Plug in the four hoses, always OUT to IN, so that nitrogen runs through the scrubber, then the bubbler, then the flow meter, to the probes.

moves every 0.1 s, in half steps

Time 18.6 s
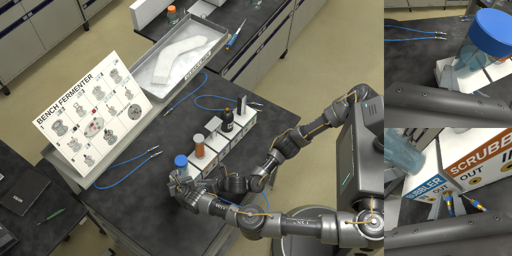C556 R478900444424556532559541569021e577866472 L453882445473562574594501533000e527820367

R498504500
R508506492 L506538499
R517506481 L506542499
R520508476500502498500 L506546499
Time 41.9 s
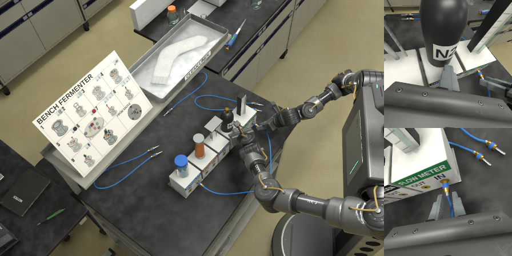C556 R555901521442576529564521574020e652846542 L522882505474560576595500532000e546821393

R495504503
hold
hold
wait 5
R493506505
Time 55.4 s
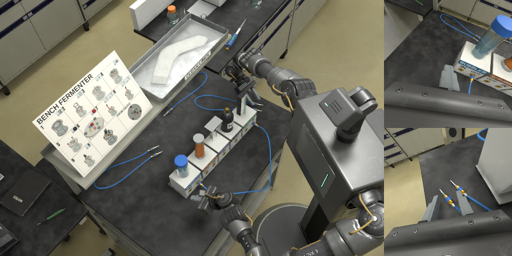C556 R556908565553564444428500431040e544815553 L471874414430562536546500589000e537824324

R505526495e517532489
R502516498e514522493
R500510498
hold
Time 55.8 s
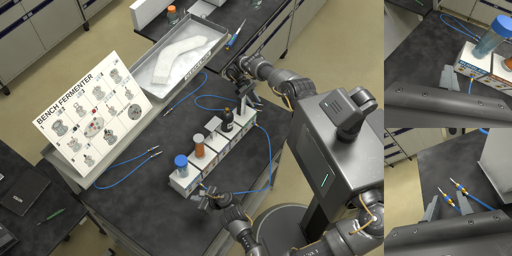C556 R556911565553564444428500431040e547820552 L471874414430562536546500589000e537824324

hold
R500500500500502500460
hold
hold
hold
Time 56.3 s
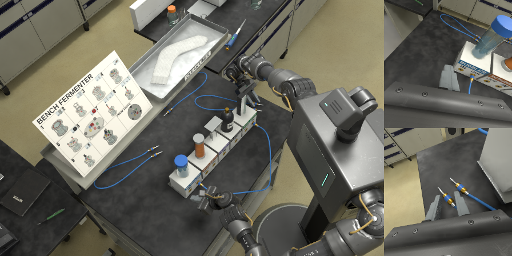C556 R556911565553564444427500431024e547820552 L471874414430562536546500589000e537824324

hold
hold
R498496500
R498488500500504500500
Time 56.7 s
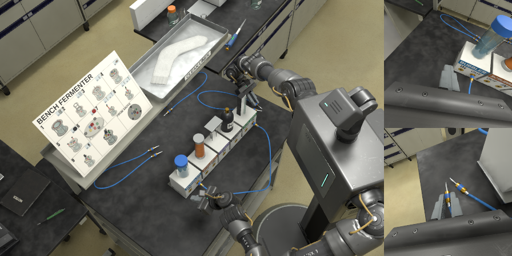C556 R556911565553564444427500431013e547820552 L471874414430562536546500589000e537824324

R499480496500510500500e506482512
R502472490500518500500e512476517
R506470481500524500500e516470520
R511468472498530500500e514462522
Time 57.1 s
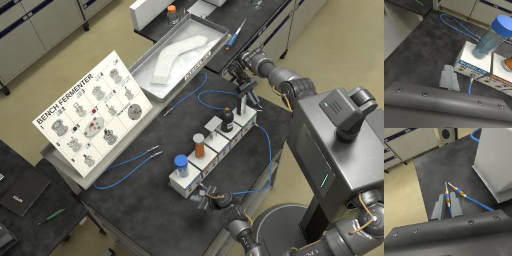C556 R556906563546564439420500440013e549815555 L471874414430562536546500589000e537824324

R516474458496534499500
R518482449496538499500
R521488443496538499500
R522490441496538499500
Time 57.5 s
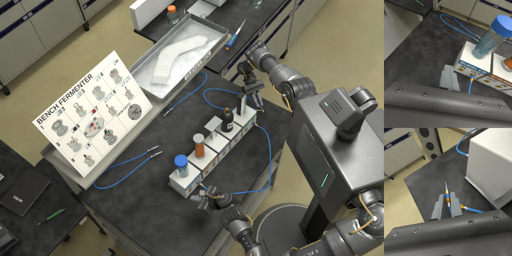C556 R560902553530562428408500462013e550808558 L471874414430562536546500589000e537824324

R521490443496538499500
R523490444496538499500
R523490446496538499500e515476514
R522490448496538499500e520480511
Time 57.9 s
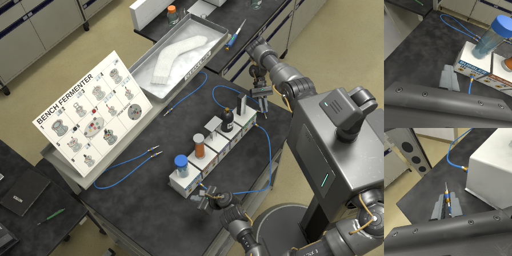C556 R564900542510560421401499488013e552804560 L471874414430562536546500589000e537824324

R519490451498536500500
R518492457498530500500
R514494466498524500500
R509496478498516500500
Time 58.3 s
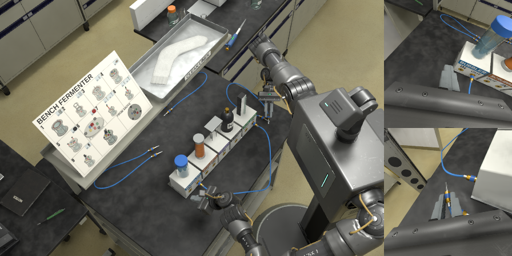C556 R568899533492559420400500510013e555802562 L471874414430562536546500589000e537824324

R505498487498510500500
hold
hold
hold
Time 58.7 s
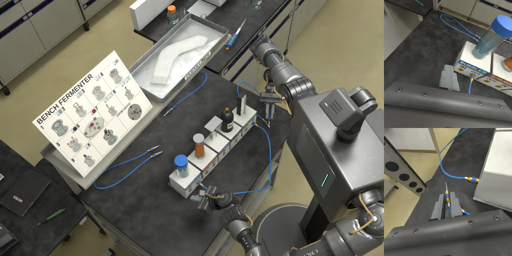C556 R569898532489558420401500514013e556803562 L471874414430562536546500589000e537824324

hold
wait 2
R498500500 L500500498 B500500499
R496500499 L499500496 B499500498
B499500496
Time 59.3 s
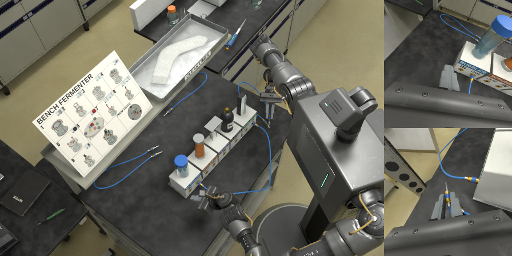C556 R569899532489558420401500514013e556803562 L471874414430562536546500589000e537824324

R495498497500498500500 L497498495500498500500 B499500495
R493498496 L497498493 B499500494
R489500495 L496500491 B498500493
R489500495500498500500 L497500487500498500500 B498500491
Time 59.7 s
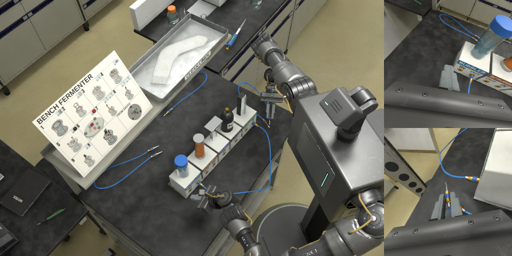C556 R569898532488558420401500515013e558802563 L471874415431562537547500588000e537824325

R487500495 L497500485 B498500490
R483500494500496500500 L496500483500496500500 B498500489
R479500493500496500500 L494500480500496500500 B497500488
R477498493502494500500 L493500476500496500500 B497500487
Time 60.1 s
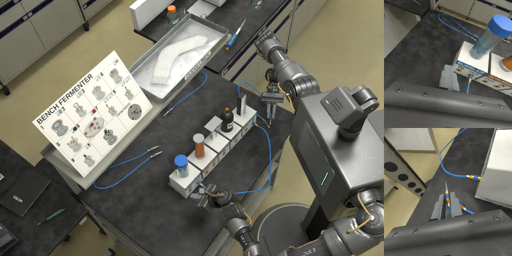C556 R570899532487558420401500516013e561800565 L471874417431562537547500588000e535824325

R476498490 L494500474500496500500 B496500486
R474500490500496500500 L494498474500494500500 B496500485
R472500489500494500500 L494498472500494500500 B496500484
R467500490500494500500 L493500470500494500500 B496500483
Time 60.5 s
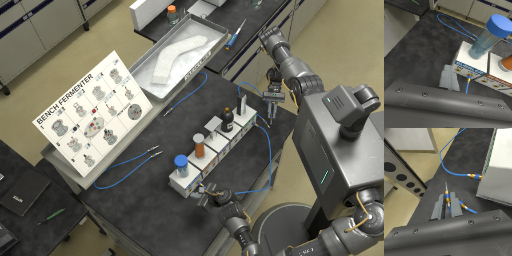C556 R572899533487559420401500516013e567796568 L471874418431562538548500588000e534823326

R466498488500494500500 L491500467500494500500 B496500482
R464500488500494500500 L490500463500494500500 B496500481
R462500487500492500500 L491500461500492500500 B495500480
R462500487500492500500 L491500461500492500500 B495500479
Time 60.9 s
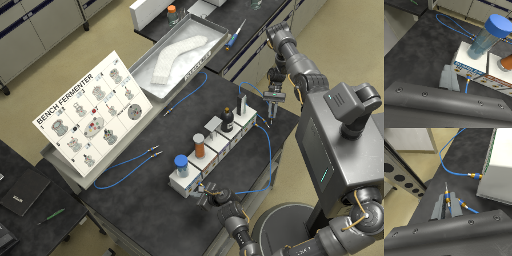C556 R572899533486558420401500517013e574793571 L471874419432562538549500587000e532823326

R460498487500492500500 L493500459500492500500 B495500478
R458498486500492500500 L491498459500492500500 B495500477
R454500485500492500500 L488500454500492500500 B494500478
R453500483500490500500 L488500452500492500500 B494500477
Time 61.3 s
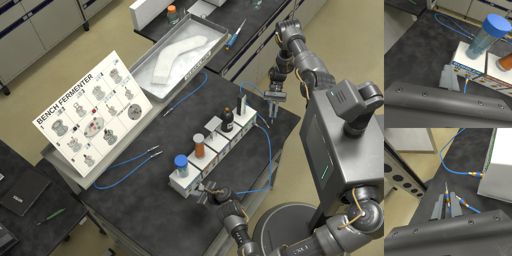C556 R573899534485558420402500518013e585790574 L471874420432562539549500587000e529822326

R453500483500490500500 L489500450500490500500 B494500476
R453498483500490500500 L488500452500490500500 B494500475
R452500485500492500500 L486500452500490500500 B494500475
R448500484500490500500 L487500450500490500500 B494500475
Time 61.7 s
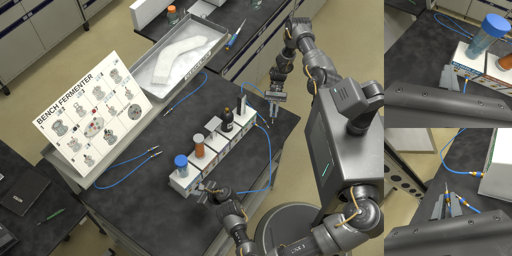C556 R574899534485558420402500518013e595790576 L471874421432562539550500587000e527822326

R447500482502490500500 L487500448500490500500 B494500475
R445498481502490500500 L488500446500490500500 B494500475
R449498482500490500500 L488500446500490500500 B494500474
R446500484500490500500 L488500446500490500500 B494500473
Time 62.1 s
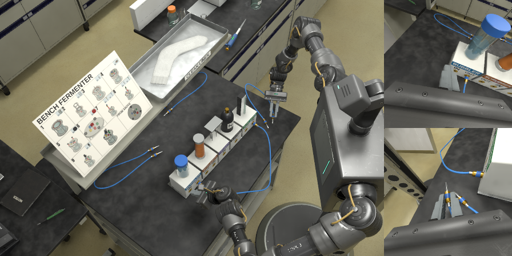C556 R574898534485558420402500518013e605792577 L471874421432562539550500587000e525821326

R447500482500490500500 L487500448500490500500 B494500473
R447500482500490500500 L487500448500490500500 B494500474
R445500481500490500500 L486500445500490500500 B494500474
R443500481500490500500 L486500444500490500500 B494500474
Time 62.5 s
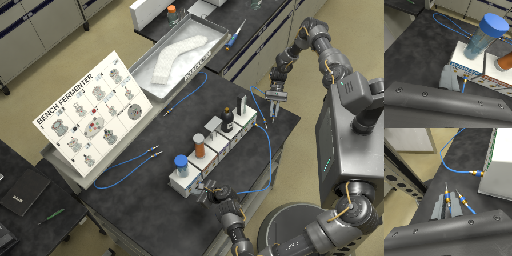C556 R574899534485558420402500519013e613795577 L471874422432562540550500586000e522820327

R445498481500490500500 L486500444500490502500 B493500474
R447498482500490500500 L488500446500488500500 B493500474
R448500484502490500500 L488500446500488500500 B494500474
R449500482500490500500 L487498448500490500500 B495500475
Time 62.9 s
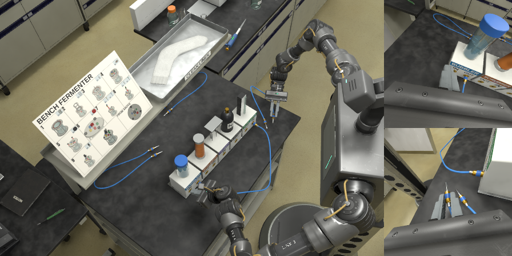C556 R574898535484558420402499519013e619798576 L471874422432562540550500587000e520819327

R445500481500488500500 L488500446500490500500 B494500476
R445500481500490500500 L488502446500490500500 B494500476
R449500482500490500500 L488502446500490500500 B494500476
R455498483500490500500 L489498450500490500500 B495500476
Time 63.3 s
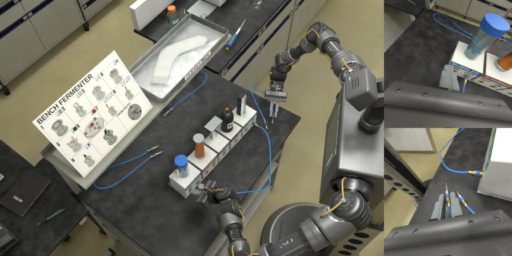C556 R574899534485558420402500519013e621801575 L471874421432562539550500587000e519818326

R452500485500490500500 L488498452500490500500 B494500478
R452500485500492498500 L489500450500490500500 B495500478
R451500483500492500500 L489502450500492500500 B495500479
R455498483502490500500 L490500453500492500500 B495500479
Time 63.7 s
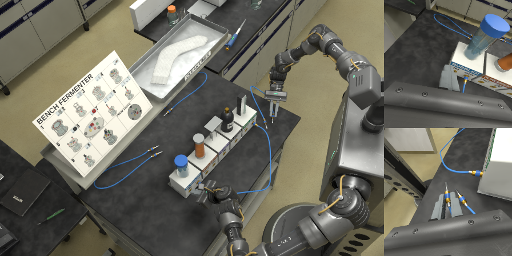C556 R574899535485558420402500519013e623803572 L471874421432562539550500587000e517816326

R457500484502490500500 L490500455500492500500e506486473 B495500481
R458500486500492500500 L491500457500492500500 B495500481
R458500486500494500500 L491500459500492500500 B496500482
R462500487500494500500 L492500461500492500500 B496500483
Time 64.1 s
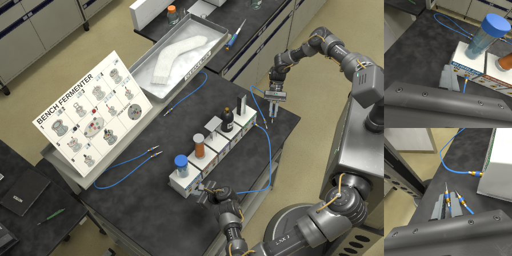C556 R573899534485558420402500518013e624805570 L471874421432562539550500587000e515814326

R464500486500492500500 L491498461500492500500 B496500484
R464500486500492500500 L492500463500494500500 B496500485
R468498488500494500500 L494500464500494500500 B497500486
R470498489500494500500 L494500466500494500500 B497500488
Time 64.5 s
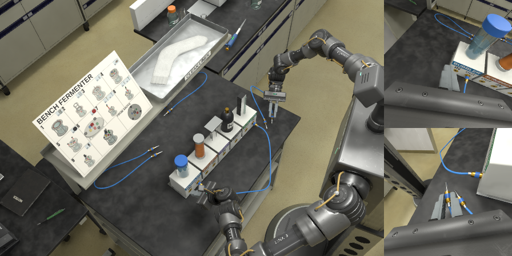C556 R572898534486558420402500517013e623806567 L471874420432562539549499587000e515813326

R471500491500494500500 L493500470500494500500 B497500489
R472500489500494500500 L494500474500494500500 B497500490
R478500491500496500500 L496500474 B498500490
R479500491502496500500 L497500477500496502500 B498500491
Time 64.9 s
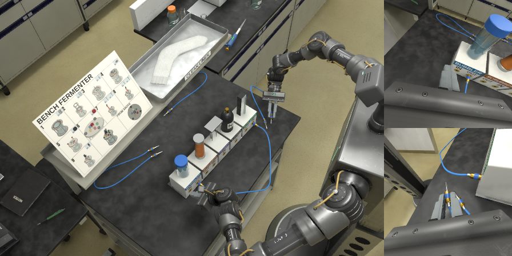C556 R571898533486558420401500516013e622806565 L471874418432562538549499587000e514812325

R483500492 L499500479500496500500 B499500493
R483500492500496500500 L498500481500496500500 B499500495
R485500494 L496498483500496500500 B499500496
R487500495500498500500 L497502485 B499500497
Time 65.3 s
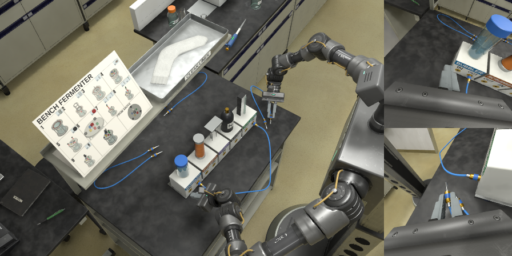C556 R570899533487558420401500516013e621807563 L471874417431562538548500588000e514811325

R493498496500498500500 L498500489500498500500
R495498497 L500500492 B500500499
R495500497500498500500 L499498494
hold
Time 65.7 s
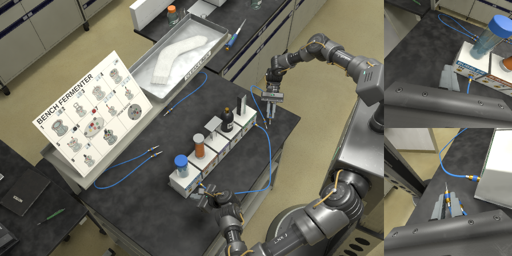C556 R570898532488558420401500515013e620807562 L471874416431562537547500588000e515811324

R496500499 L501500496500498500500
hold
hold
hold
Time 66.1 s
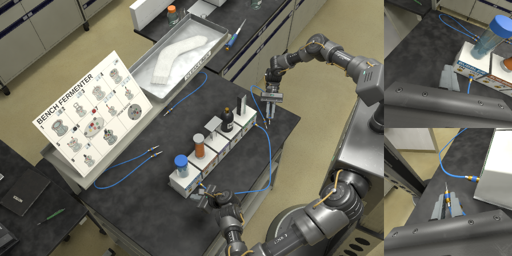C556 R569899532488559420401500515013e619807562 L471874416431562537546500589000e515811324

R499496496500504500500 L497500505500504500500
R498492489502510498500 L493498511500510500500
R497486477504516499500e546486523 L490498518500518500500
R495478466504524499500e564484527 L488496526498526500500
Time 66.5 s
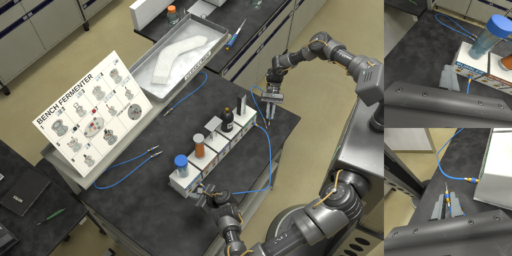C556 R569897530484560422402500521013e624806564 L470874418433562541552500585000e514810324

R491468451504532499500 L487496532498534500500
R487462440507536497500 L484494535498538500500
R481460430505538497500 L484498533498540498500
R476464427504540499500 L485496531500540498500
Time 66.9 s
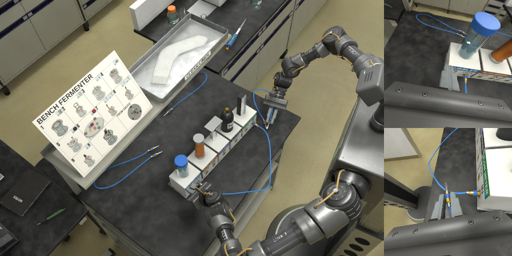C556 R566890518467564430410500543013e639804569 L467873425446563556572501569000e512807325

R468474427502540500500 L487498530500540498500
R459480429500540500500 L489496528498540500500
R452488433500540500500 L489500528498538500500
R447494435500540500500 L489506528498534500500
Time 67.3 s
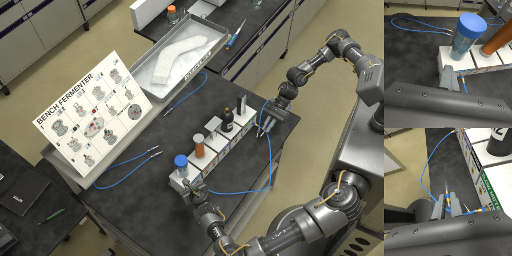C556 R558886504449564443426500567013e642809568 L464873431464564568589500546000e510804329

R445500436500540500500 L489516528498526500500
R445500436500540502500 L492524527500520500500
R448500439500540502500 L493534523
R450500441500540500500e448552459 L494536517500504500500
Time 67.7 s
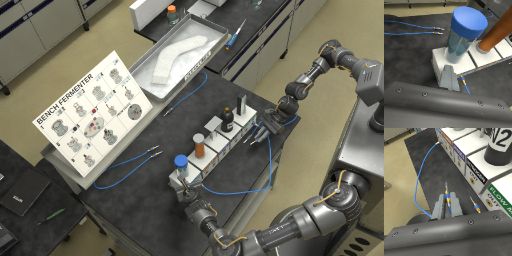C556 R547886491435564459448501585013e635819561 L462877436475564573594500533000e507806336

R452504448502540500500 L497534512
R454504450502540500500 L497532503
R459508456500540500500 L500528502
R460508460500538500500 L502526498
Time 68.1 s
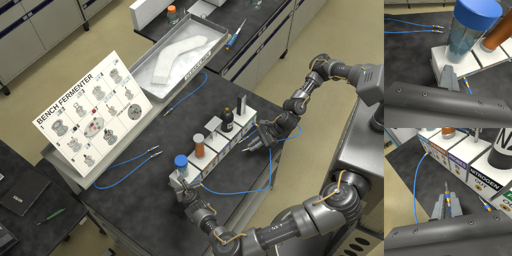C556 R538886480426564479473501596013e625831551 L461882438474563573595501532000e508809339

R461510462502538500500 L503530497497500497500
R461510464502538500500 L501534494
R463510465500538500500
R462512467498536500500
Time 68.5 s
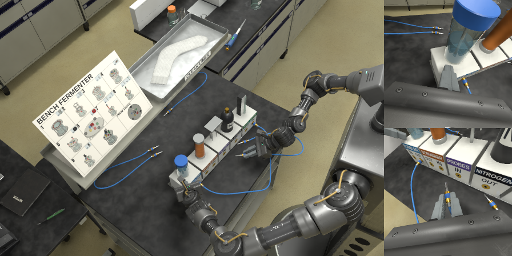C556 R531888473423564500500501600013e616842535 L461882438474562574595501532000e508810339

R460510468498536500500
R460512468496536501500
R458512470493536503500
R457512472489538502500
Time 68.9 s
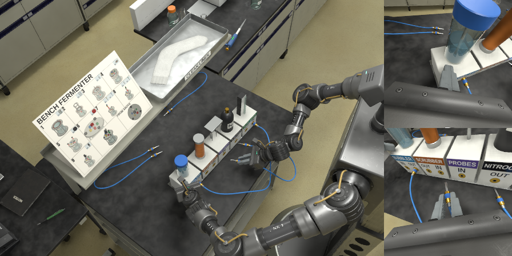C556 R524890466425563517525504597013e602844520 L461882438474562574595501532000e508810339

R457510474489538504500
R457512472487538505500
R457514474488536506500
R458516476488534506500
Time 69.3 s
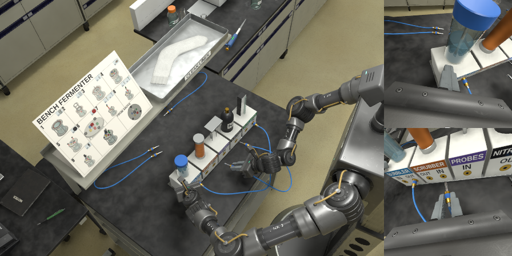C556 R516892460429563531550514586013e594845503 L461882438474562574595501532000e508810339

R459518482490530506500
R461522491493524505500
R467526501495516503500
R472528508496508501500
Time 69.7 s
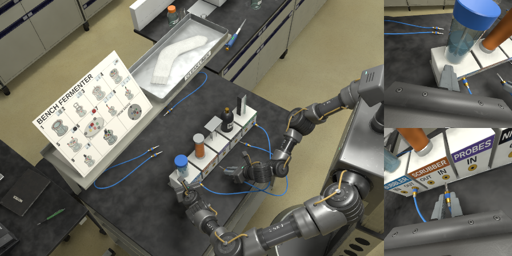C556 R509896458433562540563520575013e592847489 L461882438474562574595501532000e508810339

R479522510
R486516509
R490510506
hold
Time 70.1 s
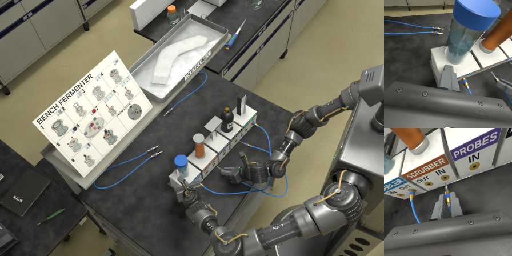C556 R507899459433563540564521574013e594848487 L461882438474562574595501532000e508810339

hold
hold
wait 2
R493504503
R491506502
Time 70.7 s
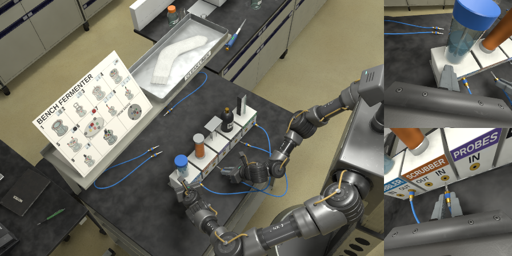C556 R506899459433563540564521574013e594848487 L461882438474562574595501532000e508810339

hold
hold
hold
R491502502
R488504506
